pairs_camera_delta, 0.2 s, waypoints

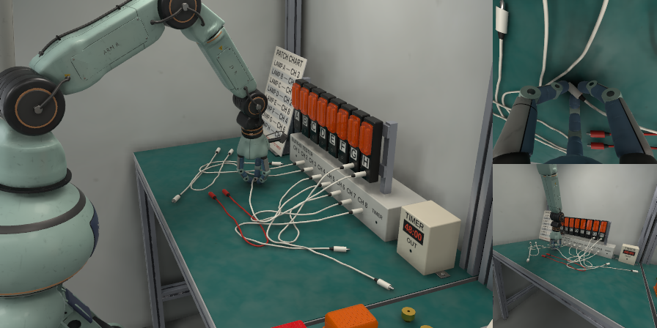R 27 40 1574, 7 83 55, -24 55 -80, 15, tips 0 -19 146, 12 7 147, -12 7 148. Base. Camera 681, -2 -92 -40

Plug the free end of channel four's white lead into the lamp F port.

position x=-1 y=+3 z=+1 rotation rx=-0.3 ry=-0.1 rz=+0.2 grip=-15 thumb thumb_x=+0 thumb_y=+5 thumb_z=-2 index index_x=-8 index_y=-4 index_z=-5 middle middle_x=+8 middle_y=-4 middle_z=-5 | base forward=+0 left=+0 turn_left=+0.0
